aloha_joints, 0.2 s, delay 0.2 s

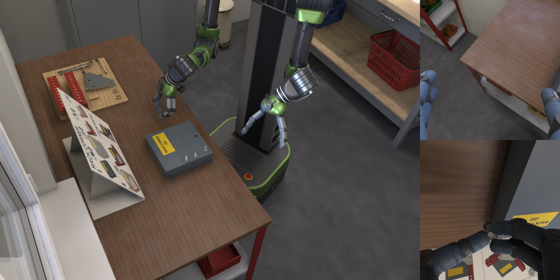R joints -23 11 106 -39 -108 -61, 578 -94 94, 49 12 -86, 14 97 21, 0, tips 0 -9 129, 12 9 131, -12 6 130. L joints 28 3 134 49 -108 80, 511 338 214, 62 16 -77, 12 -99 -11, 126, tips 0 75 145, 12 -74 147, -12 -74 147. Torso joints 619. Base. Camera 1387 736 1229, -54 -39 -74, -62 78 4
[0.490, 0.053, 2.339, 0.847, -1.884, 1.402, 1.00, 0.000, 0.075, 0.145, 0.012, -0.074, 0.147, -0.012, -0.074, 0.147, -0.403, 0.188, 1.857, -0.685, -1.884, -1.073, 0.00, 0.000, -0.009, 0.129, 0.012, 0.009, 0.131, -0.012, 0.006, 0.130, 0.619, 0.000, 0.000, 0.000]

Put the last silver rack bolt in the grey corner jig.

[0.491, 0.053, 2.338, 0.848, -1.884, 1.401, 1.00, 0.000, 0.075, 0.145, 0.012, -0.074, 0.147, -0.012, -0.074, 0.147, -0.473, 0.275, 1.762, -0.751, -1.883, -1.406, 0.00, 0.000, -0.007, 0.128, 0.012, 0.005, 0.129, -0.012, 0.007, 0.130, 0.619, 0.000, 0.000, 0.000]
